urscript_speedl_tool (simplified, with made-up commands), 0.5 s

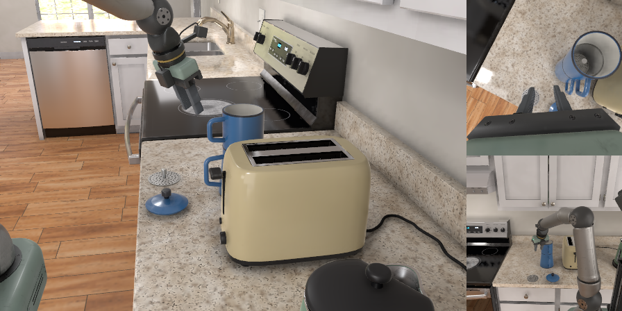R -95 303 987, 29 93 24, 65 0 -76, 38. Base. Camera 507, 0 40 92, 100 0 0

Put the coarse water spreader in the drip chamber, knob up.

speedl(in_tool([-0.133, -0.119, 0.131, 0.10, 0.15, -0.24]), a=5)
rq_move(159)
set_base([0.000, 0.000, 0.000])
